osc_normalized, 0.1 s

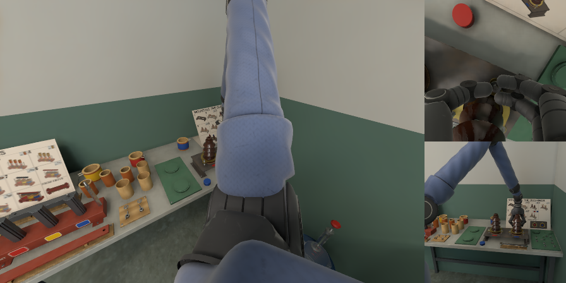R 328 -935 79, 0 0 -100, -27 -96 0, 4, tips 0 -16 159, 15 12 160, -15 10 160. Base. Head -68 32. Camera 87 -92 641, 32 -78 -53, -93 -38 0

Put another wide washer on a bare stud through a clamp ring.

[0.000, 0.000, 0.000, 0.000, 0.000, 0.000, 0.96, 0.000, -0.012, 0.003, 0.000, 0.014, 0.009, 0.000, 0.008, 0.005, 0.000, 0.000, 0.000, 0.000, 0.000]
